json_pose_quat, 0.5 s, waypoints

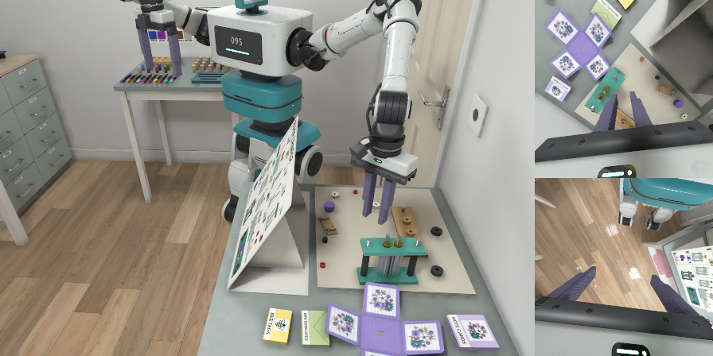R 355 -117 1167, 0 0 -100, 0 100 0, 128. L 363 622 968, 0 0 -100, -8 -100 0, 29. Base. Camera 1054 912 1539, -63 -56 -55, -65 76 -3
{"right": {"position": [0.355, -0.117, 1.167], "rotation": [0.000, 0.000, 1.000, 0.001], "gripper": 0.128}, "left": {"position": [0.363, 0.622, 0.968], "rotation": [0.001, 0.999, -0.039, 0.002], "gripper": 0.029}, "base": [0.000, 0.000, 0.000]}

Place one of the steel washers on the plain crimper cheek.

{"left": {"position": [0.347, 0.577, 0.939], "rotation": [0.002, 0.932, 0.361, 0.000], "gripper": 0.026}}
